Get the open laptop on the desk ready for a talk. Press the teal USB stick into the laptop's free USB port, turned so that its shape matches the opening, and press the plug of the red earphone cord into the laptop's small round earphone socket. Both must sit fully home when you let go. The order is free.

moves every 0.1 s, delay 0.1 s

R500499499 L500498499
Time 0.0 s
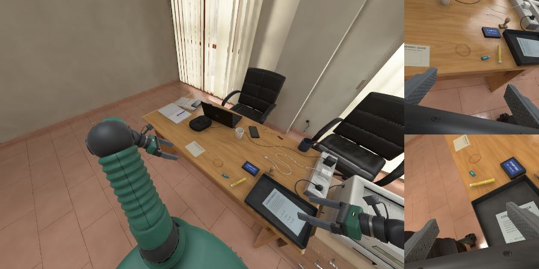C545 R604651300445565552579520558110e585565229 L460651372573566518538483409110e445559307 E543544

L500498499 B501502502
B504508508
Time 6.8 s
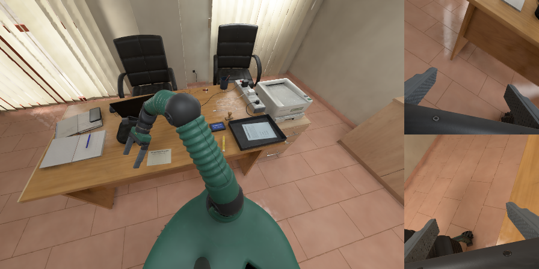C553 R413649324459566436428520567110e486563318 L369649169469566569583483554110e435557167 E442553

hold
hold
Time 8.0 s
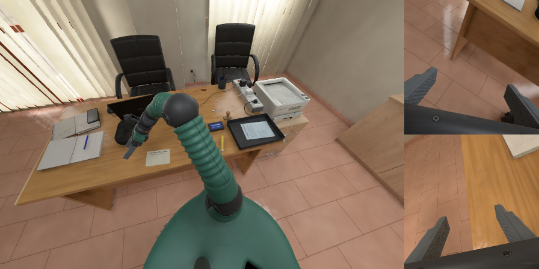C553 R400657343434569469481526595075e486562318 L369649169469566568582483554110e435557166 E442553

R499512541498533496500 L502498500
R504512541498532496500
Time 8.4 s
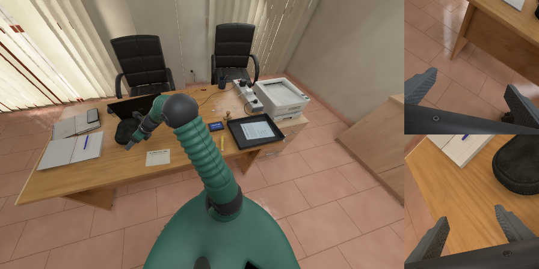C553 R400663361431573498528529591075e486562316 L369649169469566568582483554110e435557166 E442553

R521514539497532496500
R526514537497532496500
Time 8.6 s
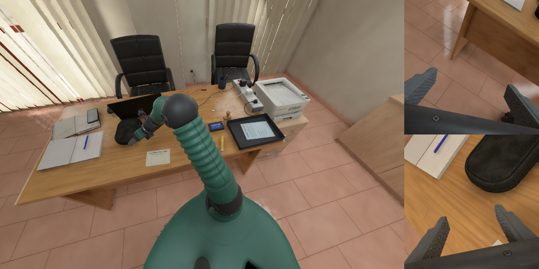C553 R404666369435575512549530582075e485562316 L369649169469566568582483554110e435557166 E442553

R531514534498532496500
R536514531498532496500
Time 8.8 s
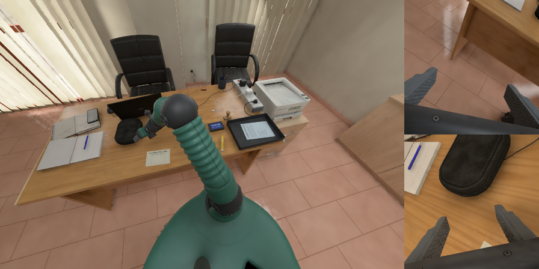C553 R410669376441577525568530567075e485561316 L369649169469566568582483554110e435557166 E442553

R541513528498532495500
R544513525498532495500
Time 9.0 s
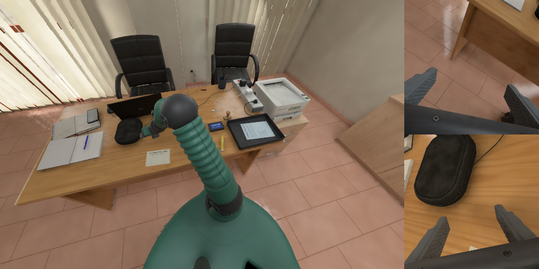C553 R419672382451579536582529549075e485561315 L369649169469566568583483554110e435557166 E442553

R548512520498532495500
R551512516499532495500
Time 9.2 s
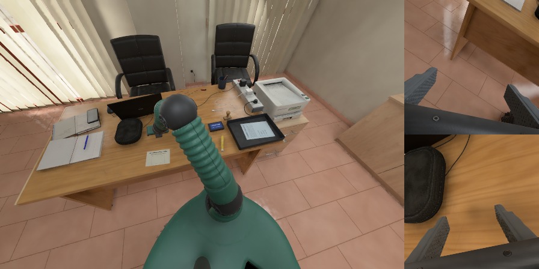C553 R428675387463581545592526528075e484561314 L369649169469566568582483554110e435557166 E442553

R555511511499532494500
R557509506500532494500
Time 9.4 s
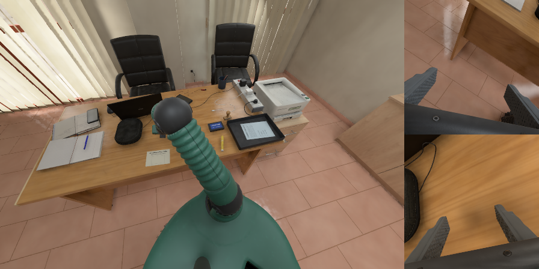C553 R439678389478583551597523505075e481561311 L369649169469566568582483554110e435557166 E442553

R560508502500532493500
R561506497500531493500
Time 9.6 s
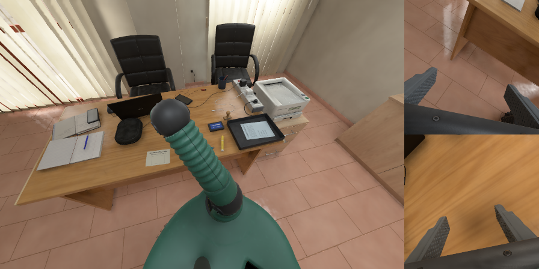C553 R452680390494584554597519483075e480562310 L369649169469566568582483554110e435557166 E442553

R563504491500532492500
R563502486501532491500e494502496
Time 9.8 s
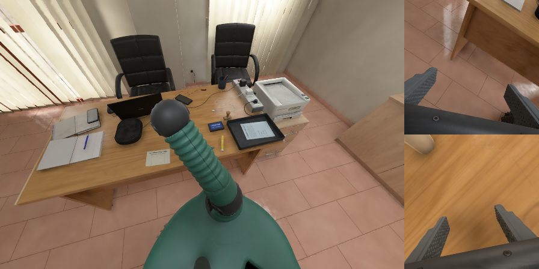C553 R465681388511584554591514461075e480561310 L369649169469566568583483554110e435557166 E442553

R562499480501531490500e493502495
R560496476502530490500
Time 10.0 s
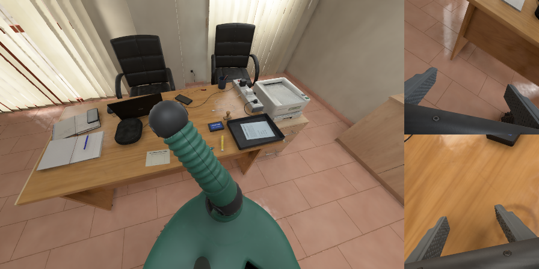C553 R478681385528582550580509441075e479562309 L369649169469566568582483554110e435557166 E442553

R555494474502527490500
R549493474502525490500
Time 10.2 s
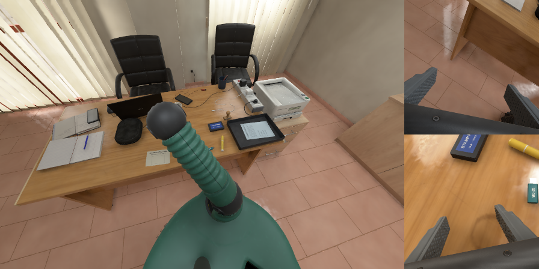C553 R489680379543579545568505426075e478562308 L369649169469566568582483554110e435557166 E442553

R542493476501521491500
R534493480501518493500
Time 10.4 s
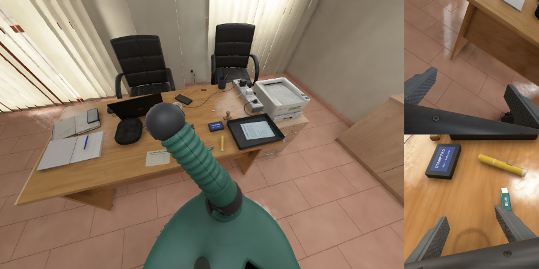C553 R498678374554575538555502417075e478562308 L369649169469566568582483554110e435557166 E442553

R526494484501514494500
R520496488501510496500
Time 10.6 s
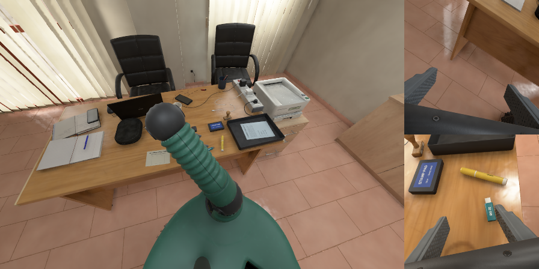C553 R504677370561572533546501411075e477562308 L369649169469566568583483554110e435557166 E442553

R511497493500505498500
hold
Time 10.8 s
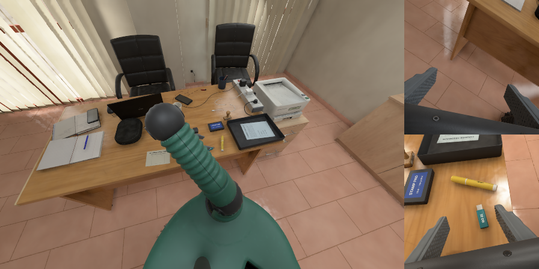C553 R506677369564571530542501409075e477562308 L369649169469566568583483554110e435557166 E442553

R501499500
hold
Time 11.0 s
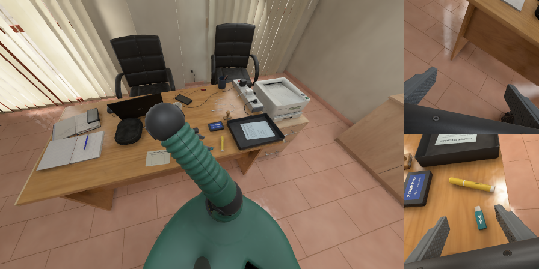C553 R506677369564571530542500409075e477562308 L369649169469566568583483554110e435557166 E442553

hold
hold
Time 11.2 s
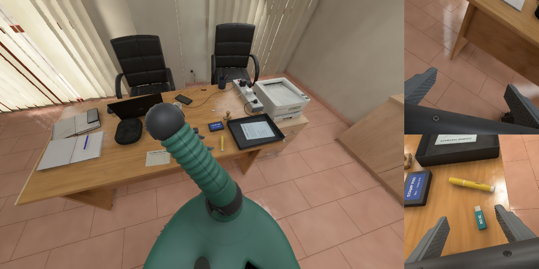C553 R506677369564571530542500409075e477562308 L369649169469566568583483554110e435557166 E442553

R502499501
hold
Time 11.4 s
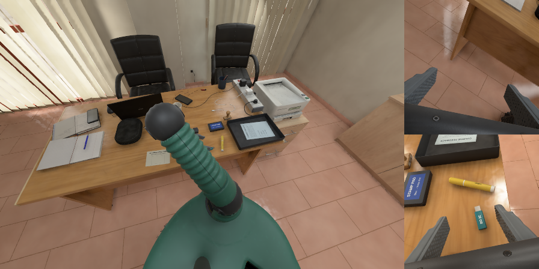C553 R507677369564571530542500409075e477562308 L369649169469566568583483554110e435557166 E442553

R502499500
hold
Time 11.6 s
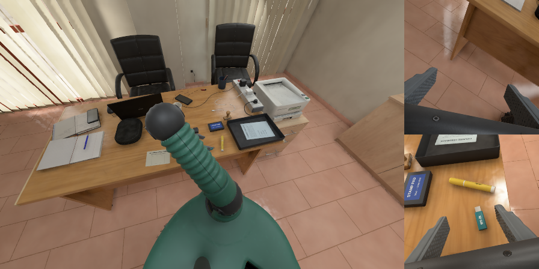C553 R507677369564571530542500409075e477562308 L369649169469566568583483554110e435557166 E442553

hold
hold
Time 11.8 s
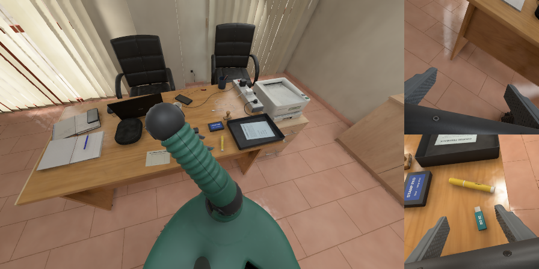C553 R507677369564571530542500409075e477562308 L369649169469566568583483554110e435557166 E442553

R506508501500499500463
R512518501
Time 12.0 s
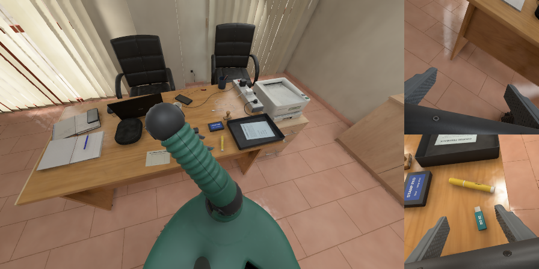C553 R507678369564571530543500410070e477563309 L369649169469566568583483554110e435557166 E442553

R515525501500498500500
R515527501500497500500
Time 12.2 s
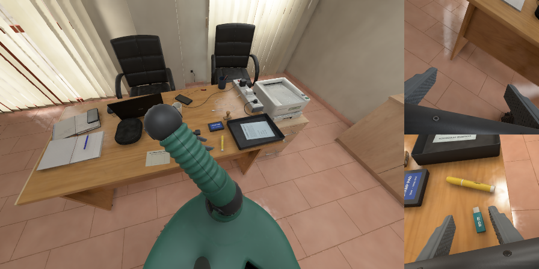C553 R511683369564571531544500410041e474567311 L369649169469566568583483554110e435557166 E442553

R512525501
R509521502500499500500
